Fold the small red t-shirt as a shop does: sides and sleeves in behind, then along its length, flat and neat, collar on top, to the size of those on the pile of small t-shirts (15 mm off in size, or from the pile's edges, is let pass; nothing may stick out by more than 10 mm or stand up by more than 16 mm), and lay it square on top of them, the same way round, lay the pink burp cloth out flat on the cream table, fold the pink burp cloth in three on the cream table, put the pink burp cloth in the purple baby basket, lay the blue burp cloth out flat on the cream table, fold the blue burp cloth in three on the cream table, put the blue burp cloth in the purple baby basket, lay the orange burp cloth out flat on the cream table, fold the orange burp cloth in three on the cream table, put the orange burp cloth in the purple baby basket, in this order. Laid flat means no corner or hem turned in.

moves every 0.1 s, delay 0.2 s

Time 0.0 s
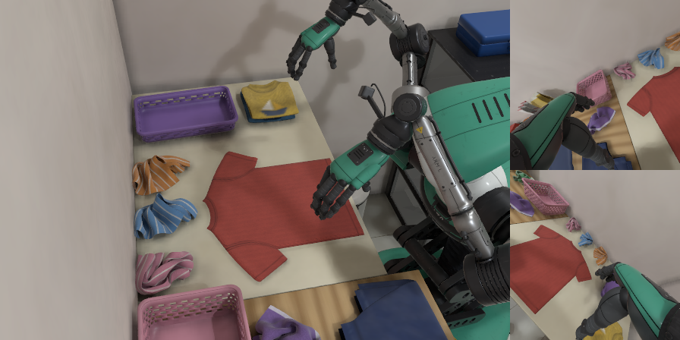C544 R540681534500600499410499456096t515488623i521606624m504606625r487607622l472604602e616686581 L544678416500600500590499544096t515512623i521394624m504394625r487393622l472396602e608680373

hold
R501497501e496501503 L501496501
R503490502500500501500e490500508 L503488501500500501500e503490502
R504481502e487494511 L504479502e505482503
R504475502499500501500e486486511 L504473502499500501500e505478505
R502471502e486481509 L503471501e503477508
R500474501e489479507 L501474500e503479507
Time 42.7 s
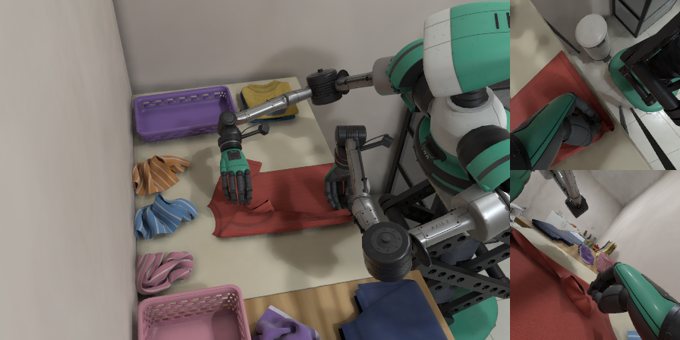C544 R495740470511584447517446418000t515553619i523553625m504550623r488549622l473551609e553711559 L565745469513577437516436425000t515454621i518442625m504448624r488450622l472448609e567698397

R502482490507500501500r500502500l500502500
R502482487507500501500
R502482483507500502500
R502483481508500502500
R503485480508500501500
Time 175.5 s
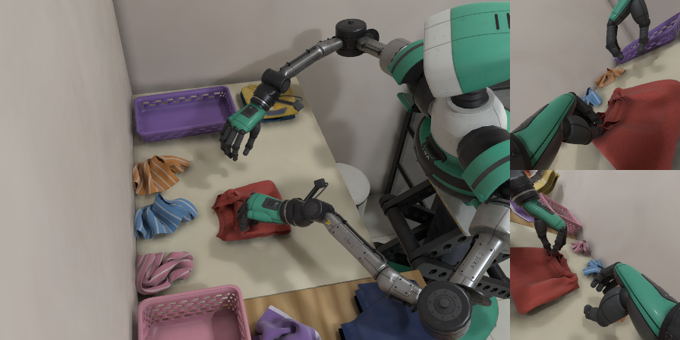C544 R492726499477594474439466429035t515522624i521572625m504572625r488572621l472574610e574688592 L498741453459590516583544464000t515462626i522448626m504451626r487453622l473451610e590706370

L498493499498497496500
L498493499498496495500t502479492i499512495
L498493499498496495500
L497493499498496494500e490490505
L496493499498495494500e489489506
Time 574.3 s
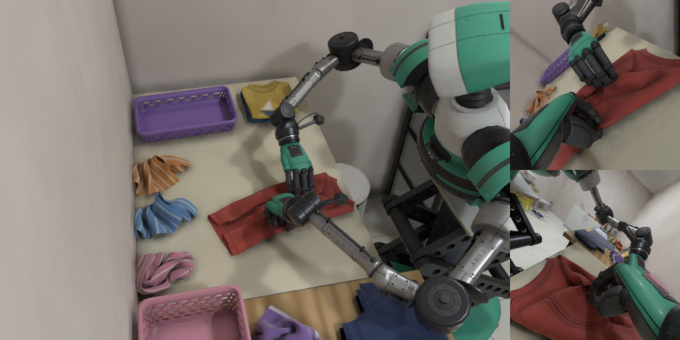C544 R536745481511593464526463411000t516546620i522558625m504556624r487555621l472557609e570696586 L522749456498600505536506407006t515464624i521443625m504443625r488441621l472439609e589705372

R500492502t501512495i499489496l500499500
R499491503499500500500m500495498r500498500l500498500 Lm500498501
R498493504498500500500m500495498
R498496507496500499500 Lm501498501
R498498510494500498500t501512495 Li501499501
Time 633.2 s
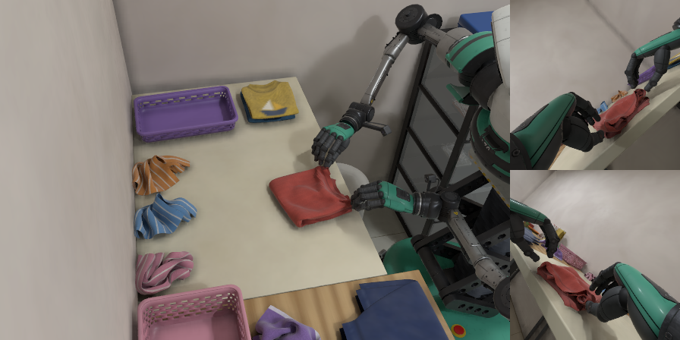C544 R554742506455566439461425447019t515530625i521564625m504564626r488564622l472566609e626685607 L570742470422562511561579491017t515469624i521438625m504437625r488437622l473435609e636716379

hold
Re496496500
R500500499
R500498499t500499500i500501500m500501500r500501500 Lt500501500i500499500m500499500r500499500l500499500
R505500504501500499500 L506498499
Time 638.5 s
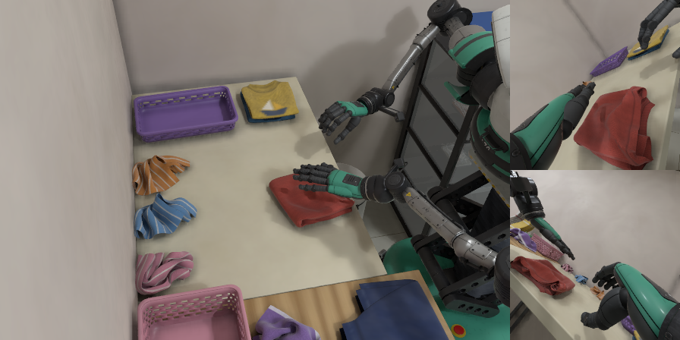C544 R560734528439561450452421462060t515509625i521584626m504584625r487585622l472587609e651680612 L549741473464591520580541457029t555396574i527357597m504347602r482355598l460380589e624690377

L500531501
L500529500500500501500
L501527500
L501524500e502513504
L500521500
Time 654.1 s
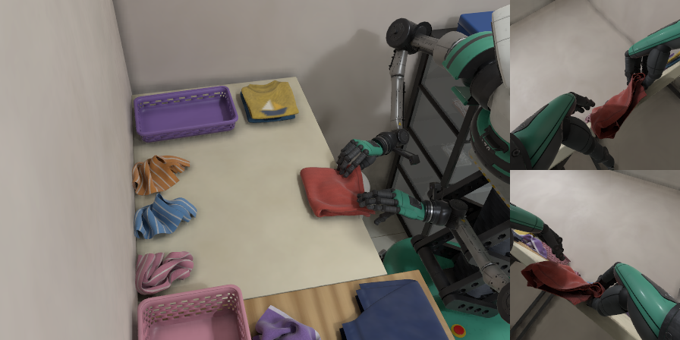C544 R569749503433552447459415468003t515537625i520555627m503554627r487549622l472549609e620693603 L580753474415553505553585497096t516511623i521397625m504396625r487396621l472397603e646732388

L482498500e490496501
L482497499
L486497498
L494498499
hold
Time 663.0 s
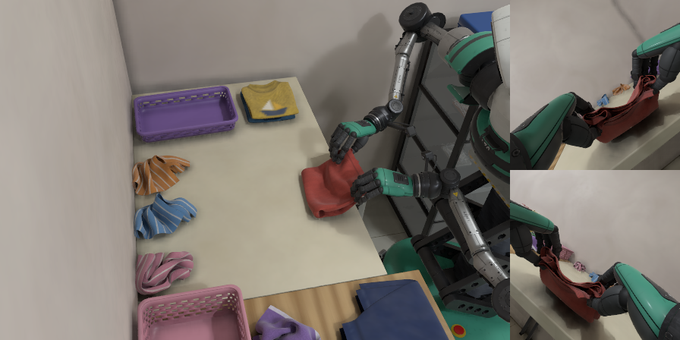C544 R562733501450571451438431463002t515537625i520555627m503554627r487548622l472549609e629684608 L568733471432573508573568501002t516459623i521441625m504442625r488448621l472445609e638723384

R486487496502501493500 L487487495501500493500
R485486495502501493500 L486487495501500493500
R484486495501500494500 L485486495501500494500
R482485494501500494500 L484486494502500494500e490487498
R482485494501500493500 L483486494501500494500
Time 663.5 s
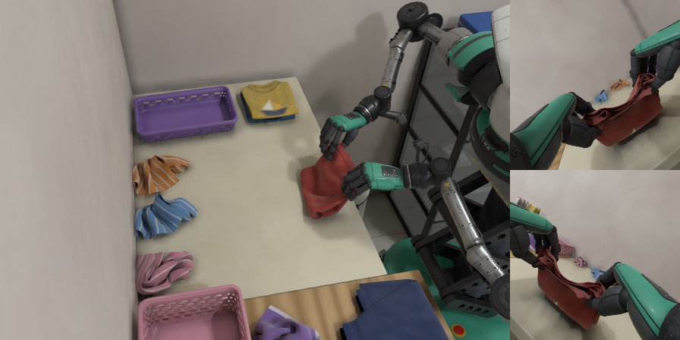C544 R554726499459578453430440462002t515537625i520555627m503554627r487548622l472549609e625683607 L561727469441580510581559502002t516459623i521441625m504442625r488448621l472445609e634719383

R481484494501500492500e483491493 L482485494501500493500
R482484493501500492500 L482484494501500493500
R483483493501501493500 L482483493502500493500
R486482492501501493500 L483482492502500493500
R488478490501502493500 L484481491501501494500
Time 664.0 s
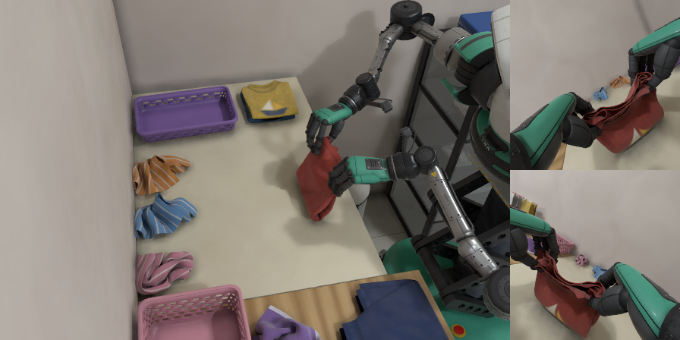C544 R545718495469584455423451460002t515537625i520555627m503554627r487548622l472549609e617679603 L552720465451587512587548504002t516459623i521441625m504442625r488448621l472445609e628712383

R489475489501503494500 L485479490501503495500
R491474487500504494500 L486476489501503495500
R492474485500504494500 L487475487501503495500e495481495
R495478484501504495500 L489477486500504495500
R499484484501504496500e484485484 L491481485500504495500
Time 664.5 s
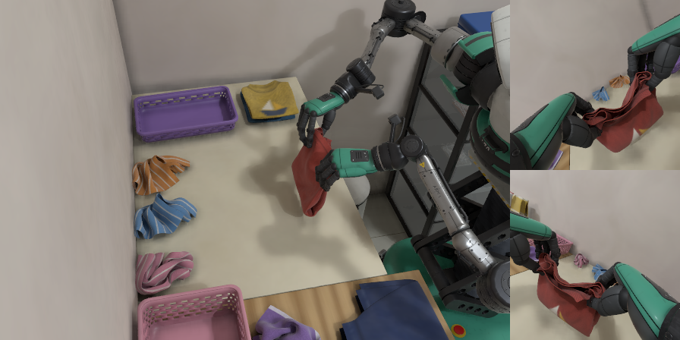C544 R539707489477588458416461463003t514537625i520555627m503554627r487548622l472549609e608674598 L544709460462591516592538502002t516459623i521442625m504442625r488448621l472445609e625705383

R502490483500506497500 L495486485501505496500
R503493483500507498500 L498490484501506498500
R505495482500507499500 L500493483500506499500
R506495481500507500500 L501495482500507499500
R507496480500507500500 L501496481500508499500
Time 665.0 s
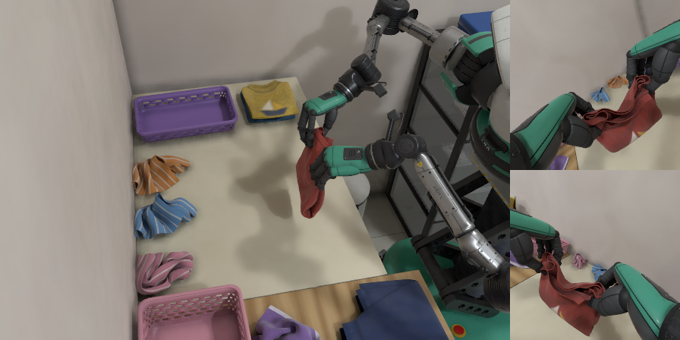C544 R539700481479590461410466472002t514537625i520555627m503554627r487548622l472549609e599667590 L541701452470593520594532493002t516459623i521442625m504442625r488448621l472445609e625699379

R507496479500507499500 L501497480500507499500
R508497479500507499500 L502497480500507500500
R508498479500507500500 L503496480500507500500
R509497479500506500500e487491476 L503497479500507499500
R510497479500505499500e489489476 L503497479500506499500
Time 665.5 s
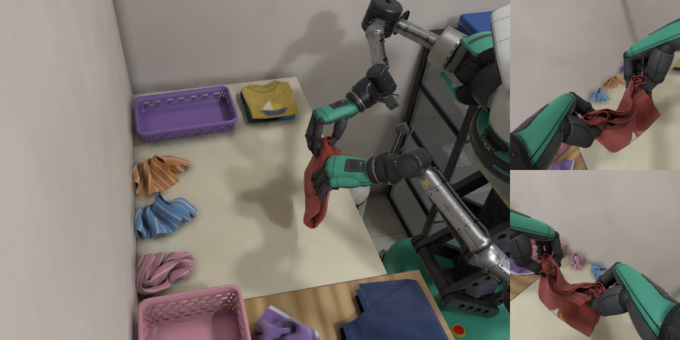C544 R542699470475590464407467484002t514537625i520555627m503554627r487548622l472549609e591664579 L542699442474594523593531480002t516459623i521442625m504442625r488448621l472445609e632697372

R511498480500506499500 L503498479500506499500
R511499480500506499500 L503498479500506500500
R512499480500505499500 L503500479500505499500
R512498480500505500500 L503499479500505499500
R512499481500505500500 L504498479500505499500
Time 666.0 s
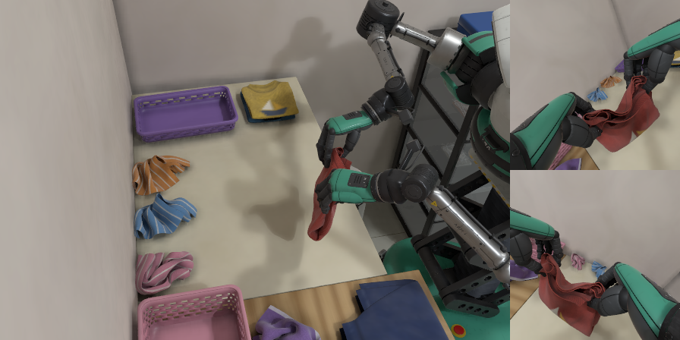C544 R548698460472590467405468493002t514537625i520555627m503554627r487548622l472549609e585660565 L544698431478594526591530470002t516459623i521442625m504442625r488448621l472445609e640696368

R513499481500504499500e495493472 L504498479500505500500
R514499481500504499500e496493473 L504499479500505500500
R514499482500504500500e497493475 L504500481500505499500
R509500488500503500500e498497482 L502500488
L500499496500501500500
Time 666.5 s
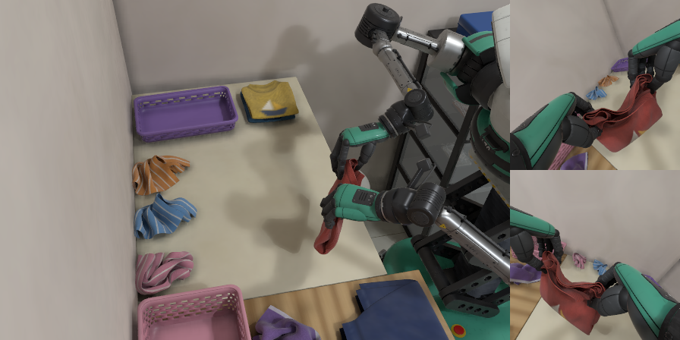C544 R555698450470590470405469501002t514537625i520555627m503554627r487548622l472549609e582657551 L546698420481594528588529462002t516459623i521442625m504442625r488448621l472445609e645695365

hold
hold
hold
hold
hold
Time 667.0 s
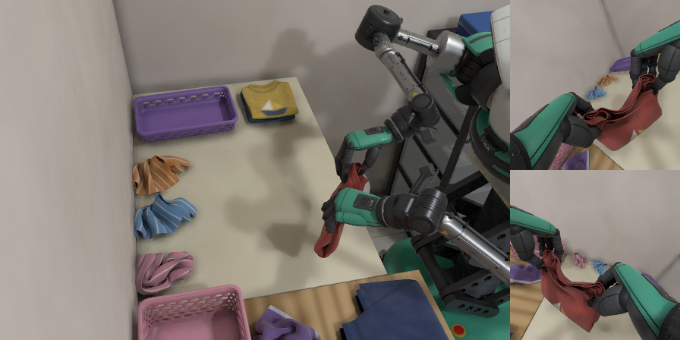C544 R556698448469590470405469503002t514537625i520555627m503554627r487548622l472549609e581656547 L547698418482594528587529460002t516459623i521442625m504442625r488448621l472445609e646695364

R500499499
hold
R501499500
hold
hold
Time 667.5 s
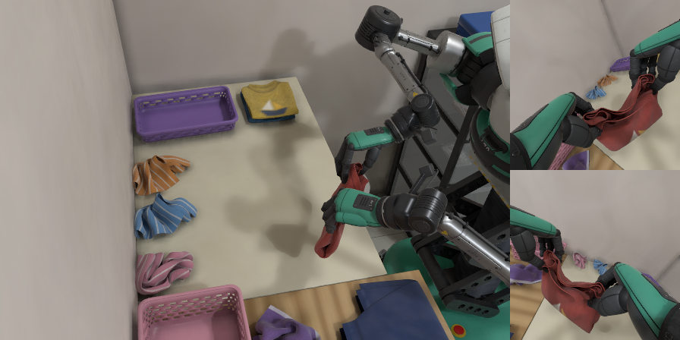C544 R556698448469590470405469503002t514537625i520555627m503554627r487548622l472549609e581656546 L547698418482594528587529460002t516459623i521442625m504442625r488448621l472445609e646695364

hold
hold
hold
hold
hold
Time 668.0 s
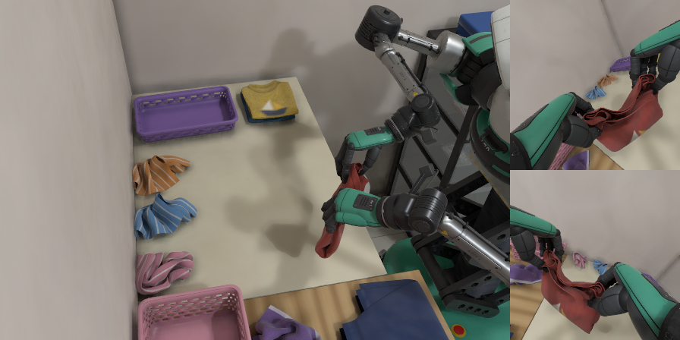C544 R556698448469590470405469503002t514537625i520555627m503554627r487548622l472549609e581656547 L547698418482594528587529460002t516459623i521442625m504442625r488448621l472445609e646695364

hold
hold
hold
B500500498
B502501492
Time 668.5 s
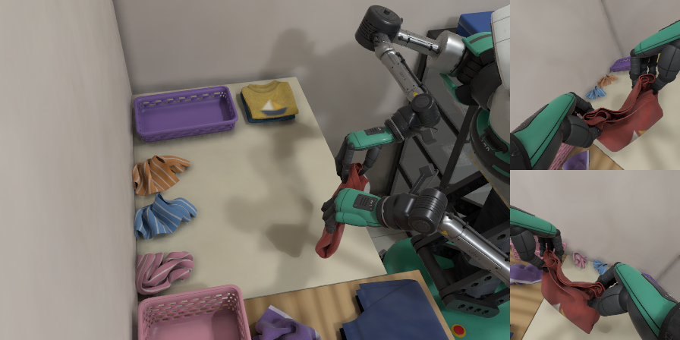C544 R556698448469590470405469503002t514537625i520555627m503554627r487548622l472549609e581656547 L547698418482594528587529460002t516459623i521442625m504442625r488448621l472445609e646695364

B505501483
B509502473
B512503463
B514503454
L500500500 B516503446
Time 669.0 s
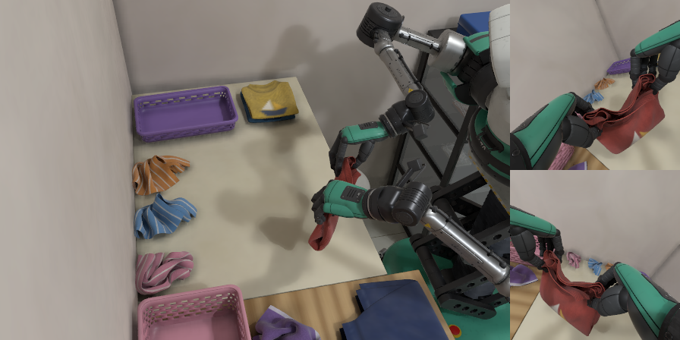C544 R551697454467590472405469509002t514537625i520555627m503554627r487548622l472549609e582656550 L540698425483594529584529455002t516459623i521442625m504442625r488448621l472445609e638695365

B519504438
B521504431
B522504426
B523505423
B525505420
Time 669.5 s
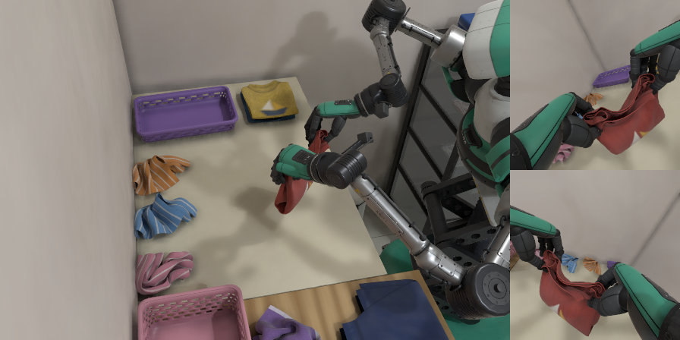C544 R538698481462590480410469530002t514537625i520555627m503554627r487548622l472549609e589656566 L521698455490594532572529437002t516459623i521442625m504442625r488448621l472445609e605695374

B525504417
B525504417
B525505418
B525505420
B523504423
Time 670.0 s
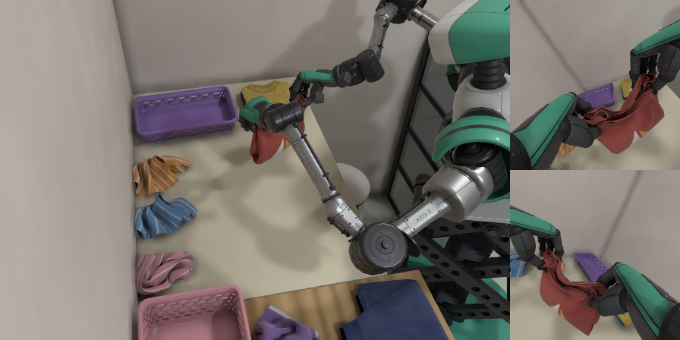C544 R529698520458590492422469555002t513537625i520555627m503554627r487548622l472549609e603656586 L505698500501594533551529419002t517459623i521442625m504442625r488448621l472445609e562695397

B522504428
B520504433
B518504440
B516503448
B514503457
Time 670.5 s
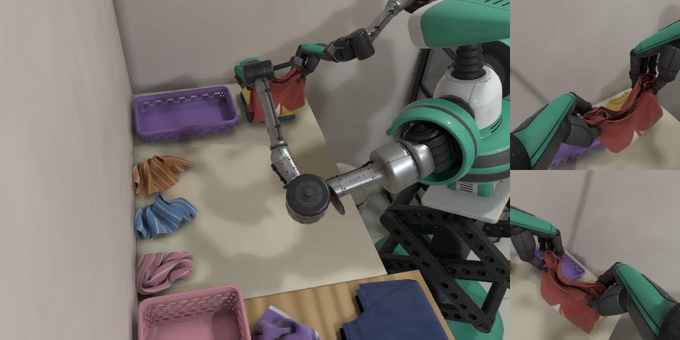C544 R532698556457590503440469574002t513537625i520554626m503554627r487548622l472549609e621656600 L503698543510594532527529408002t517459623i521441625m504442625r488448621l472445609e530695430

B510503466
B507502475
B504501485
hold
hold
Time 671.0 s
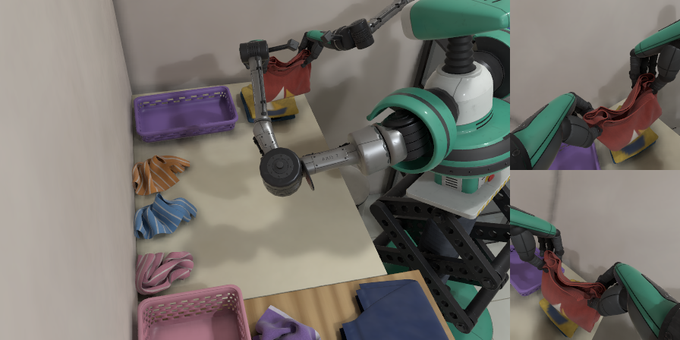C544 R536698573458590509450469581002t513537625i520554626m503554627r487548622l472549609e633656606 L507698564514594531515529405002t517459623i521441625m504443625r488448621l472445609e517695451

hold
hold
hold
hold
hold
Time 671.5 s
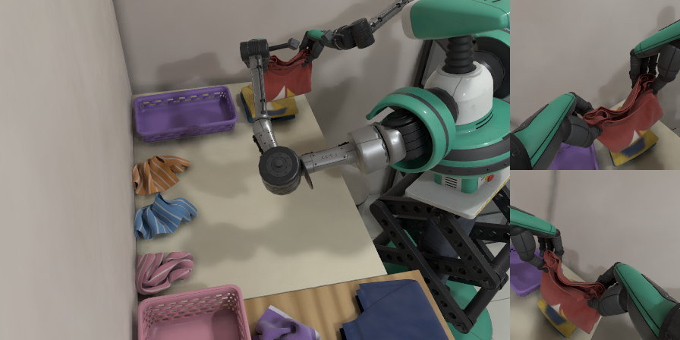C544 R537698573458590509451469581002t513537625i520554626m503554627r487548622l472549609e633656606 L507698565514594531514529405002t517459623i521441625m504443625r488448621l472445609e516695452

hold
R498502498498502500500 L497502500498502500500
R495505497497504499500 L494505501497503499500
R492508497496505499500 L491507502496504499500
R492508496495505499500 L490508501495505499500
R492509495494506499500 L490507501494506499500
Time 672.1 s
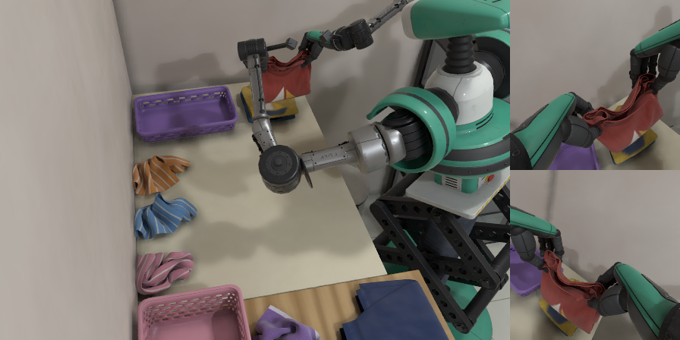C544 R536699572459591508453471583002t513537625i520554626m503554627r487548622l472549609e631657605 L506699565515595528512527404002t517459623i521441625m504443625r488448621l472445609e516695453

R492508495494506499500 L490507501495506499500
R492508497495505499500 L491507501495505499500
R494507497496504499500 L493506501496504500500
R497503498 L496502500498502500500
L500500500
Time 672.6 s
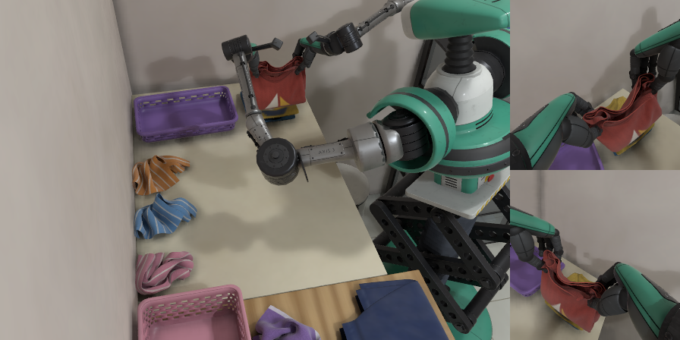C544 R531703570461592503461480590002t513537625i520554626m503554627r487548622l472549609e625660602 L501704565520596517503517402002t517459623i521442625m504443625r488448621l472445609e515695461

hold
hold
L500500500
hold
R500500501
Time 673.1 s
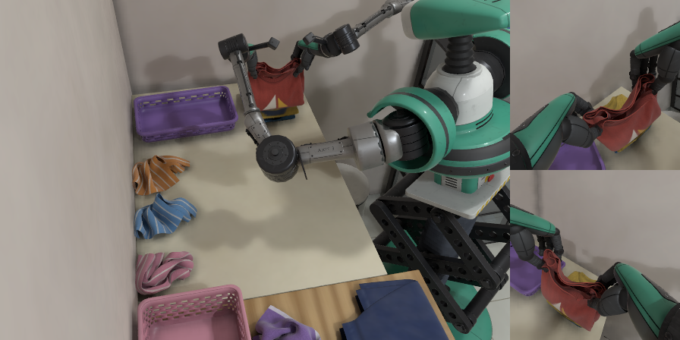C544 R531704569462592503462482591002t513537625i520554626m503554627r487548622l472549609e624661602 L500704565520597515501515401002t517459623i521442625m504443625r488448621l472445609e515695462

hold
R501499501
hold
hold
hold
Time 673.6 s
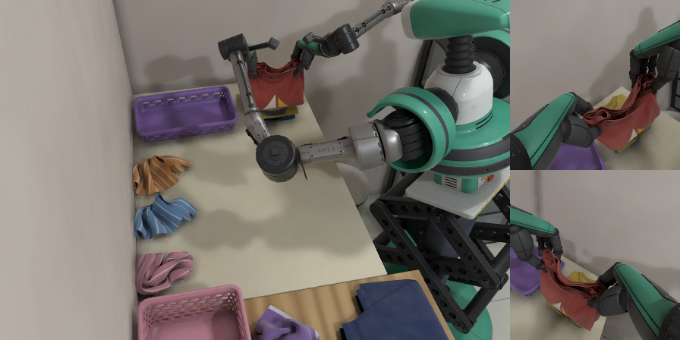C544 R531704570462592503462482591002t513537625i520554626m503554627r487548622l472549609e624661602 L500704565520597515502515401002t517459623i521442625m504443625r488448621l472445609e515695462

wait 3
R500500499499500500500 L500499499499500500500
R499500498498500499500 L500499498497500500500
R499499498497500499500 L500500497496500500500
R500499497496500500500 L499500497497500499500
R500500498496500500500 L499499497497500499500
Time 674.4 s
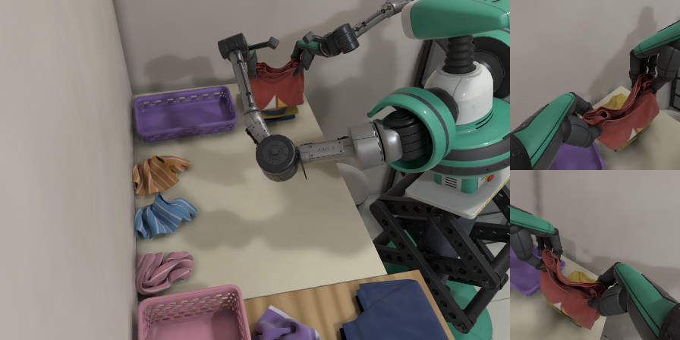C544 R530704570462593501462483591002t513537625i520554626m503554627r487548622l472549609e624661602 L500704564520597514502514401002t517459623i521442625m504443625r488448621l472445609e515695462

R500500498497500499500 L500499497497499500500
hold
hold
hold
L500499500
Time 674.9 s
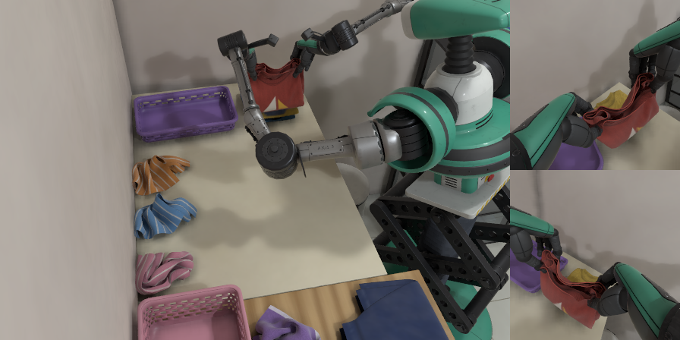C544 R530704568463593496462489592002t513537625i520554626m503554627r487548622l472549609e624662602 L499704563521597509503508400002t517459623i521442625m504443625r488448621l472445609e515694463

hold
hold
L501499500
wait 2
L500499500
R500501500 L500500500
R500508500e495538506 L500507501e501516508
R500517501499500499500e487580508 L499516501499501499500e501536514
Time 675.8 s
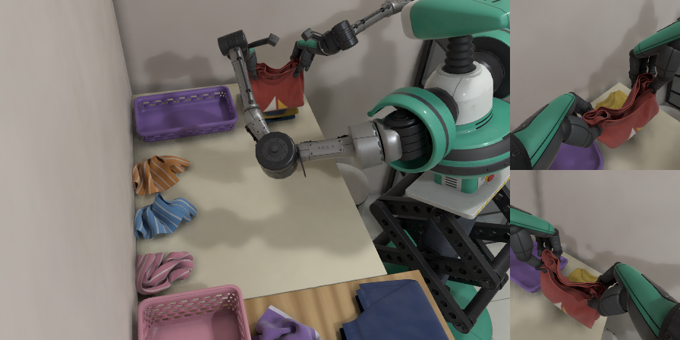C544 R530704568463593496462488592002t513537625i520554626m503554627r487548622l472549609e624662602 L499704563521597509503508400002t517459623i521442625m504443625r488448621l472445609e515694463

R500525504e483600502 L499524502e500546517
R499522504e482595492 L499519501e499542515
R501511501e484580482 L501507499501500501500e500530512
R503501498e488555478 L502497497e502516509
R503496498e495525485
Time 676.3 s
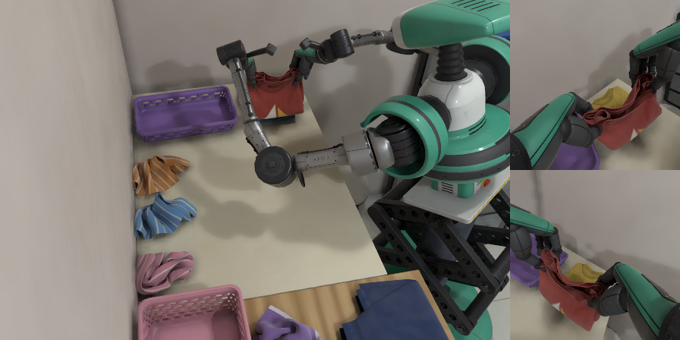C544 R529712569464593495461490592002t513537625i520554626m503554627r487548622l472549609e618698603 L499713564522597508502508400002t517459623i521442625m504443625r488448621l472445609e515710469

Re499507494
hold
hold
hold
hold
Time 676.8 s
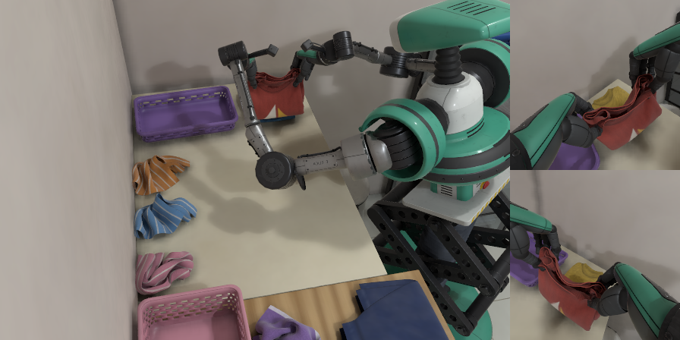C544 R530712568463593495461489592002t513537625i520554626m503554627r487548622l472549609e615713597 L499712563521597509502509400002t517459623i521442625m504443625r488448621l472445609e515714472

R500500503 L500500503499500500500
R499501508499500500500e505495507 L499500508498500500500
R499502511497500499500e507493509 L499501510497499500500
R499501511497500500500e507494508 L499502510497499500500
R499501511497500500500e507495508 L499502511497500500500
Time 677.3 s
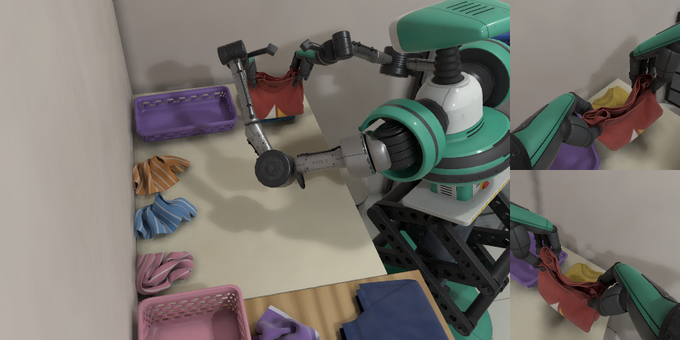C544 R530712570463593495461489592002t513537625i520554626m503554627r487548622l472549609e615712598 L499712564521597507502507400002t517459623i521442625m504443625r488448621l472445609e515713474

R498502511497500500500e507495508 L498502511497500499500
R498503512496500499500e508496508 L498503512496500499500
R498504513496499499500e508497507 L498503512496499500500
R499504513496499500500e509500506 L499504513496499500500
R499504513496500500500 L499505513497499500500
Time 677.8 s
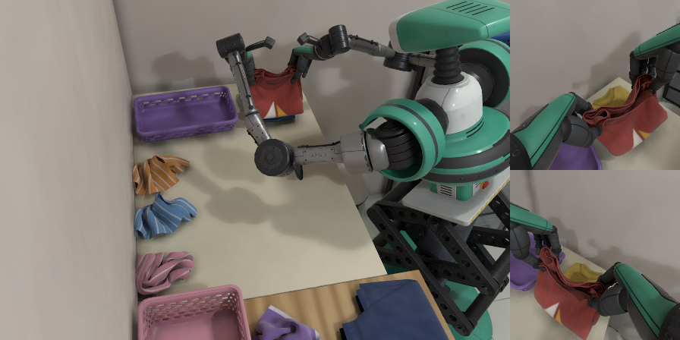C544 R529714575464593489461496592002t513537625i520554626m503554627r487548622l472549609e619709602 L498714570523597501503501400002t517459623i521442625m504443625r488448621l472445609e515711481

R499505513496500499500 L499505512497500500500
R499507512496499499500 L498506512497500500500
R499507512497499500500 L498506511497499500500
R499506511497500500500 L499506510497499500500
R499506509497500500500 L499505509497499500500
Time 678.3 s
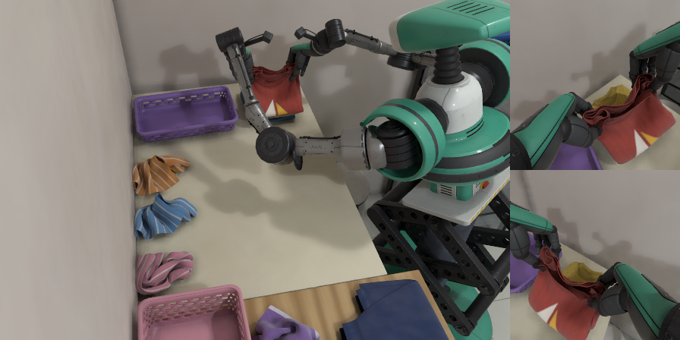C544 R528717582466592482460503592002t513537625i520554626m503554627r487548622l472549609e623710604 L497717576523597495504494400002t517459623i521442625m504443625r488448621l472445609e516708488

R499506508498500500500 L499506508497500499500
R499506508498500500500 L499506507498500499500
R500505507498500500500 L499505507498499500500
R500503504 L499504504
hold
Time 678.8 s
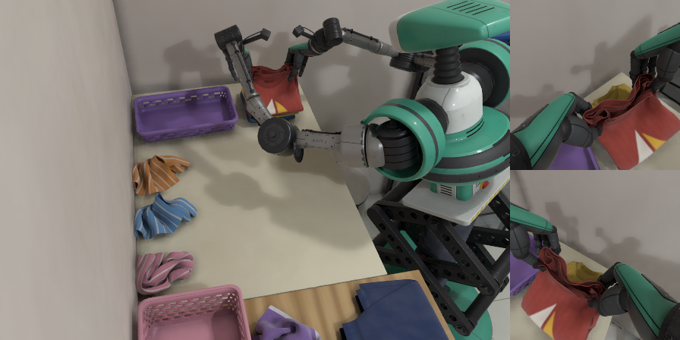C544 R527720587466591478460507591002t513537625i520554626m503554627r487548622l472549609e625712605 L496720581525596490504489401002t517459623i521442625m504443625r488448621l472445609e518705494

hold
hold
L501499500
hold
R501500499
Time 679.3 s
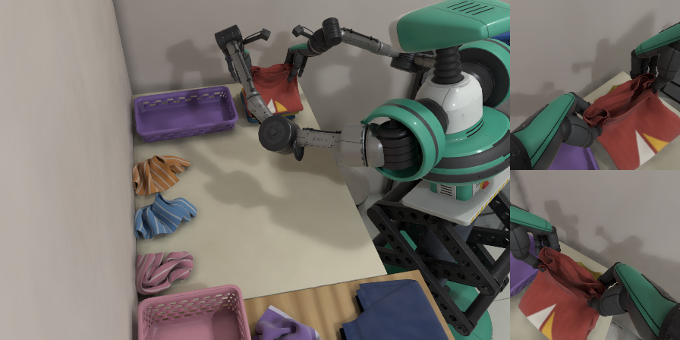C544 R527721588466591477460508591002t513537625i520554626m503554627r487548622l472549609e626712605 L496721582524596489505487401002t517459623i521442625m504443625r488448621l472445609e518705495

hold
hold
R500499500499500499500
hold
hold
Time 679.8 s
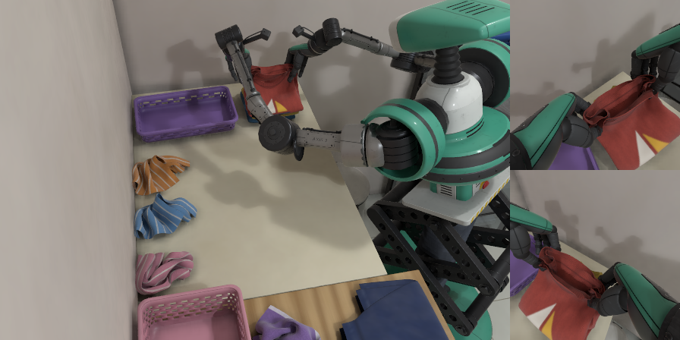C544 R527721588466591477460508591002t513537625i520554626m503554627r487548622l472549609e626713605 L496721582524596489505487401002t517459623i521442625m504443625r488448621l472445609e518705495

hold
hold
R500501502 L500501502499500500500
R500503504499499500500 L499503504
R500504506 L499504506499500500500
R500504506498500500500 L499503506498500500500
